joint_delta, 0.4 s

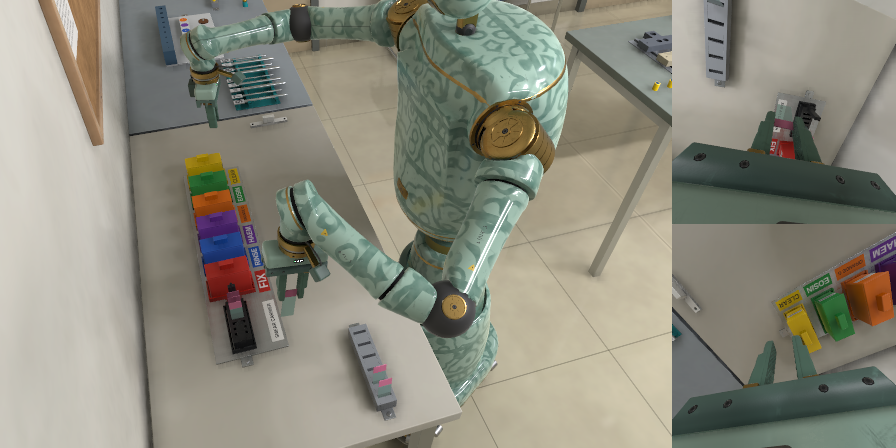R joints 74 50 -62 81 116 -121 83, 535 -360 180, 0 0 -100, 26 97 0, 24. L joints 56 42 -45 110 114 -141 13, 478 250 187, 15 4 -99, 99 0 15, 25. Torso joints 368. Base. Camera 591 909 1039, -21 -67 -71, -96 29 0

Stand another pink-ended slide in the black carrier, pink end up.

R501501500501501500501500 L496324533338275561373497 B500500500
